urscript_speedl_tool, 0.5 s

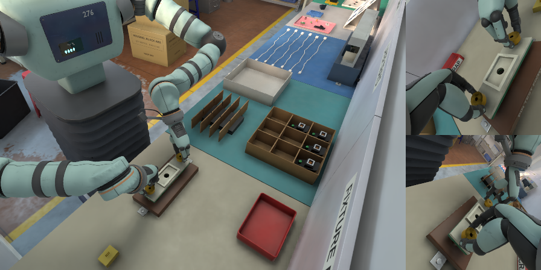R -129 589 373, 0 100 -1, 48 1 88, 11, tips 15 23 104, 14 56 105, 5 37 55. L -50 589 490, -1 100 1, -60 -1 80, 11, tips 11 -23 104, 13 -56 105, 5 -36 55. Base. Camera 657, 2 71 71, 100 -3 0

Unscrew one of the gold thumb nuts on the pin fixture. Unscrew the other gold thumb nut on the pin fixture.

speedl(in_tool([0.000, -0.001, 0.000, -0.01, -0.01, 0.25]), a=5) # right
rq_move(206) # right
set_thumb([0.001, -0.031, 0.007]) # right
set_index([-0.002, 0.032, 0.007]) # right
set_middle([0.000, 0.000, 0.005]) # right
speedl(in_tool([0.000, -0.002, -0.001, -0.01, 0.01, 0.25]), a=5) # left
rq_move(206) # left
set_thumb([-0.007, 0.030, 0.007]) # left
set_index([-0.002, -0.030, 0.008]) # left
set_middle([0.000, 0.000, 0.003]) # left
set_base([0.000, 0.000, 0.000])
